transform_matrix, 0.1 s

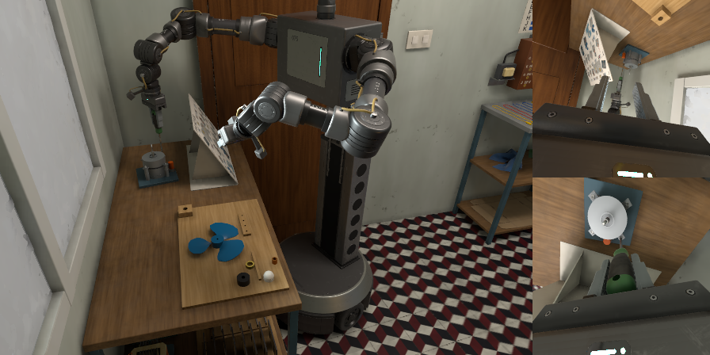R 575 -400 225, 0 -1 -100, 17 -99 1, 33. L 530 114 327, 0 -78 -62, 100 0 0, 40. Base. Camera 1038 1063 842, -48 -71 -52, -82 57 -2
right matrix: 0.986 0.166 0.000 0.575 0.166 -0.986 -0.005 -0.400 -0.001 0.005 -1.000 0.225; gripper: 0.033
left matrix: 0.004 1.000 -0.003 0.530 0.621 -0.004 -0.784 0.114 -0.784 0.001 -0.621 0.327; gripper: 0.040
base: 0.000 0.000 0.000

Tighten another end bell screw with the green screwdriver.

right matrix: 0.921 -0.390 -0.002 0.575 -0.390 -0.921 0.004 -0.399 -0.004 -0.003 -1.000 0.222; gripper: 0.020
left matrix: 0.005 1.000 -0.004 0.530 0.620 -0.006 -0.784 0.114 -0.784 0.001 -0.620 0.327
